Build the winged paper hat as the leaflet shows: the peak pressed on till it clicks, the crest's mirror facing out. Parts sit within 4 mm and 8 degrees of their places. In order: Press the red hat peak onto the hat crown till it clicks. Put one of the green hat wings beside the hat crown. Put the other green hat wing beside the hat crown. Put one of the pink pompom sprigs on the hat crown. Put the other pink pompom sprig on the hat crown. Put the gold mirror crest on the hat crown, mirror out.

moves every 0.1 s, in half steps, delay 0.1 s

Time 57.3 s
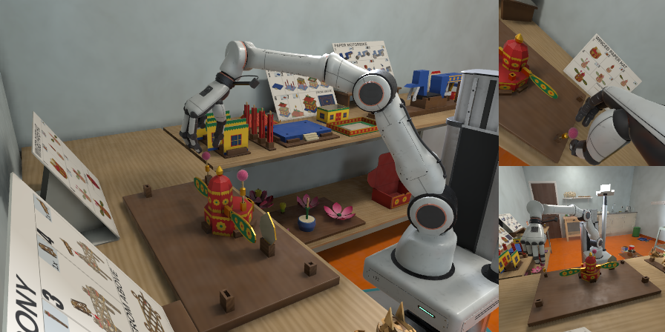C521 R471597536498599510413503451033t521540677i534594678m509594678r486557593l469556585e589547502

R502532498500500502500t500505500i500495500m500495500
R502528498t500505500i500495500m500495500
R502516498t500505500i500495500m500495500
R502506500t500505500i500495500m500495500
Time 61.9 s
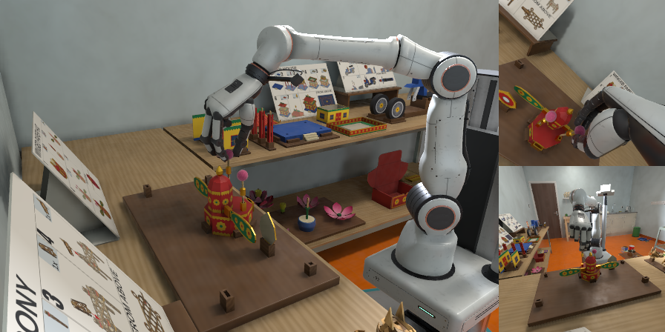C521 R492582480493599514413501451018t522547677i533584678m509587678r486561580l469559573e624534481

R502504500508500501500
R502502500508500501500
R502500500t499513496
R502500500502500502500
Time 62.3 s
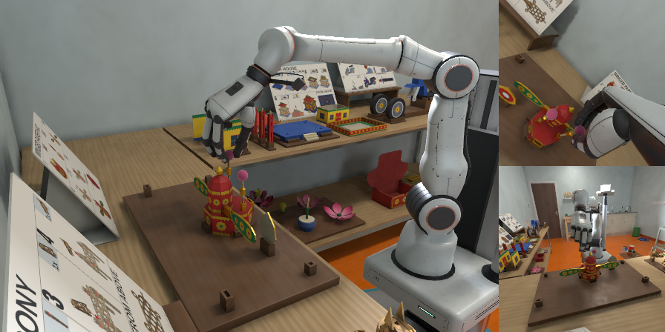C521 R492583480493598519413503451018t521547677i533584678m509587678r486561580l469559573e625534481

hold
hold
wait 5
R502500502498500502500
R502504502
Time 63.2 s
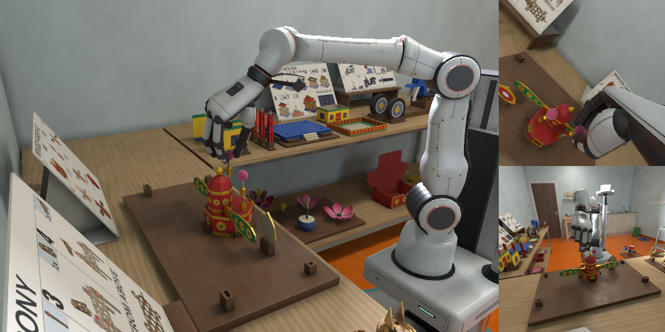C521 R492583480492598519413502451018t521547677i533584678m509588678r486561580l469559573e626534481

R504506500498500502500
R502508498498500502500
R502508500
R502510500t500512497i500496499m499491497
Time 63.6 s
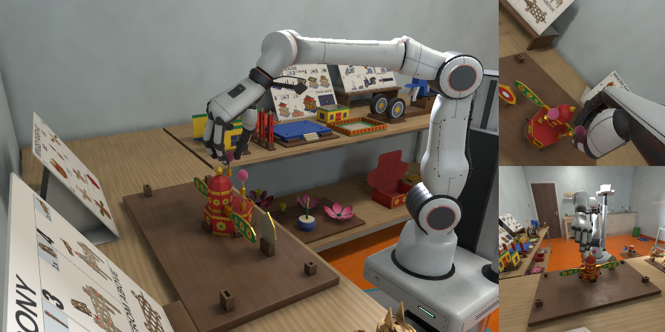C521 R493585480491598518413500451018t521547677i533584678m509588678r486561580l469559573e627534481

R500510500
R500508500
R502510500
R502510500
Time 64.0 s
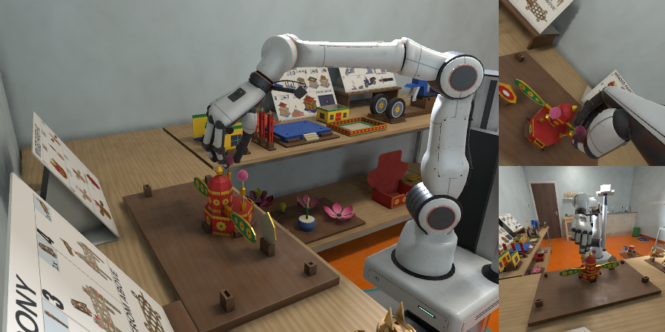C521 R493587480491598518413500451018t521547677i534584678m508587678r486561580l469559573e627534481

R500510500
R500506502
R502504502
R502502500
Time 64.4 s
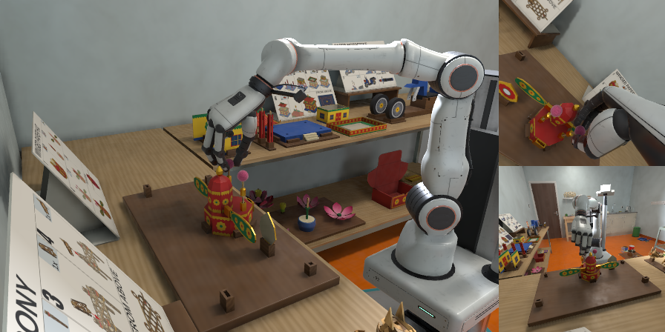C521 R493589480491598518413500451018t521547677i534583678m508587678r486561580l469559573e628534481

hold
hold
hold
R500500500t500506498i500498499m500496498
R500502500t500501500i500499500m500499500
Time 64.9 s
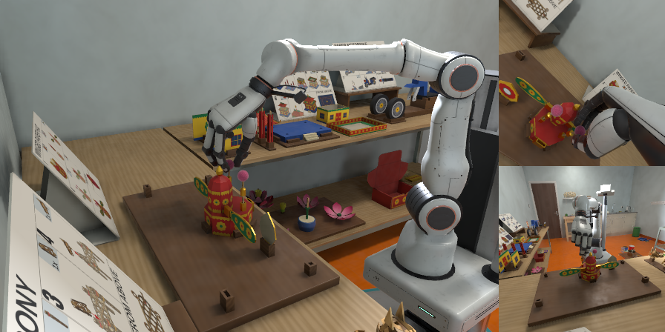C521 R493589480491598518413500451018t521546677i534583678m508587678r486561580l469559573e628534481

Rt500499500i500501500m500501500
R502498502t500499500i500502500m500502500
R502492502t500498500i500503500m500503500
R502484500t500498500i500503500m500503500
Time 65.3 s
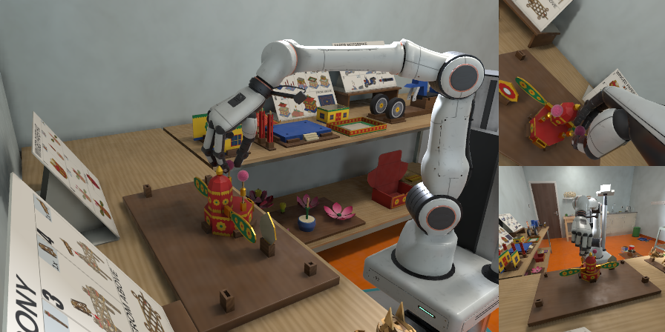C521 R493589480491598518413500451022t521544677i534585678m508590679r486561580l469559573e628534481

R504472498t500494499i500508500m500506499r500497504l500499502
R507464493m500504499r500498504l501497508
R516462478496500500500r500497509l500499506
R524466462494498501500t501499500m501500500r500500506l501499503
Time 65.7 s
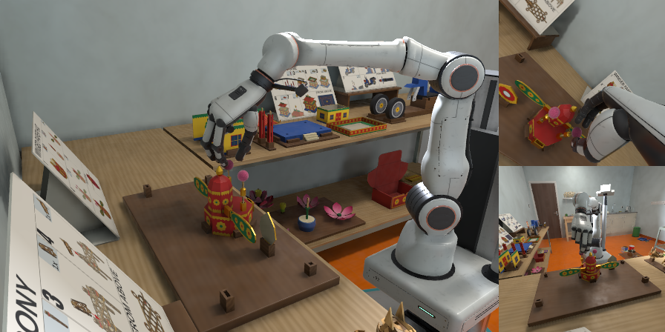C521 R494583479490598517413500451034t521539676i534593678m508595678r486559584l469557577e629534481

R536480438494498501500i499501500r500499504l500500502
R545496419492500499500r500500503l501500502
R550510409492500499500r500500503l500500502
R553522405490498499500r500500503l501500502
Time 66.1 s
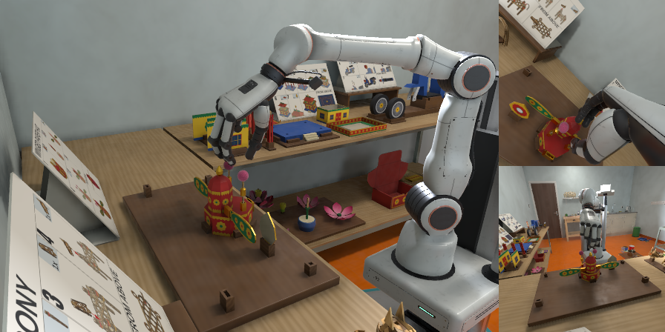C521 R503581461490599511413497451035t521539676i533594678m509595678r486558590l469557581e637534481

R552534409490498501500r500500503l500500502
R548542415490498501500r500499502l501500502
R538544430492498499500r500499502
R529544445492498499500l501499501
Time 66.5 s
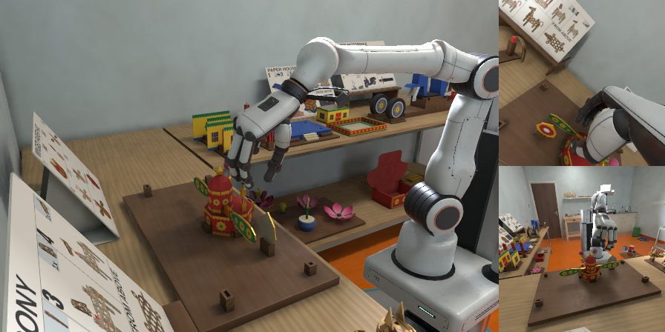C521 R512588444490599507413494450035t522539676i533594678m509595678r486557593l469557583e645535485

R521536464l500499501
R512524481l500499501
R505512491
hold
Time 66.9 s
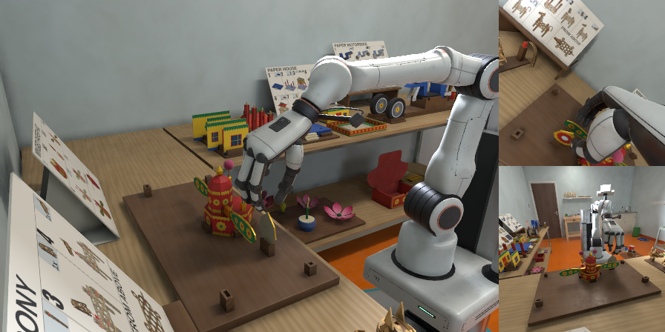C521 R516595437490599504414493450035t522539676i533594678m509595678r486557594l469556584e647535486

R500500502
hold
hold
hold
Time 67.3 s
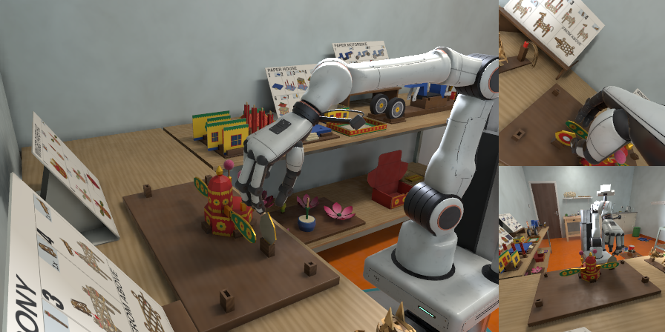C521 R516595437490599504414493450035t522539676i533594678m509595678r486557594l469556584e647536486

R500508502t500504500i500496500m500495500
R500518504
R500528504498500502500t500504500m500495500
R498534504t500503500i500496500m500495500
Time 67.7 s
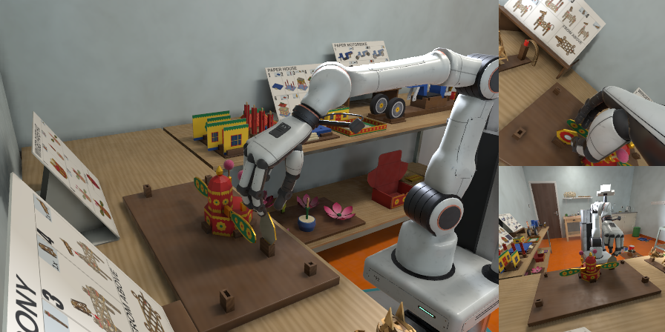C521 R516599437489599503414492450027t522542676i533590678m509590678r486557594l469556584e647536486

R500530502t500503500i500496500m500495500
R500520502t500503500i500496500m500495500
R500508500t499503500i500496500m500495500
Rt499504500i500496500m500495500
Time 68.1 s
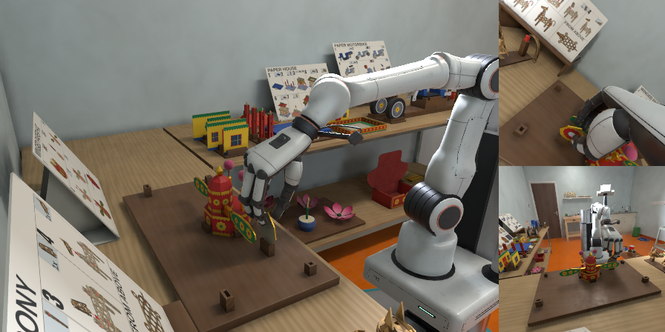C521 R516604437489599503414492450017t521546676i533585678m509583678r486557594l469556584e647536486

Ri500496500m500495500
Rt500504500i500496500m500495500
Rt500504500i500496500m500495500
Rt500504500i500496500m500495500
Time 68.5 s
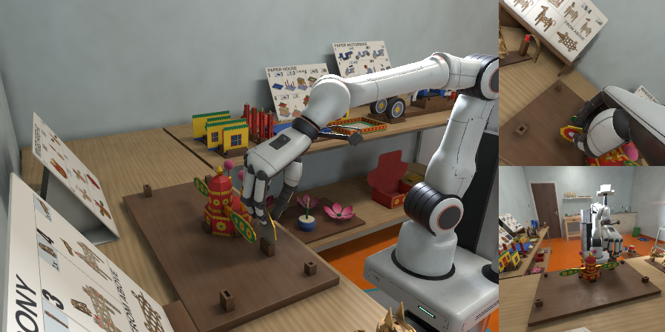C521 R516604437489599503414492450008t521550676i533581678m509577678r486557594l469556584e647536486

Rt500504500i500495500m500496500
Rt500504500i500495500
Rt500499500i500495500m500499500
Rt500504499i500499500m499497499r500500499
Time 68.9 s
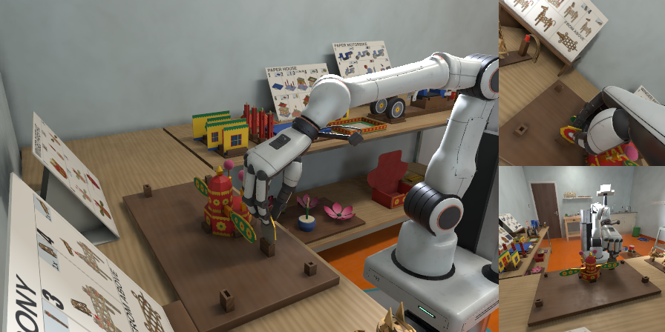C521 R516604437489599503414492450001t521552677i534575678m509574678r486557594l469556584e647536486

Rt501511496i499497498m499494497r500500496l501501497
Rt502519494i498495497m499492496l501501496
Rt502518494i498493497m499491496r500500496
Rm499491495r500500496l501501497
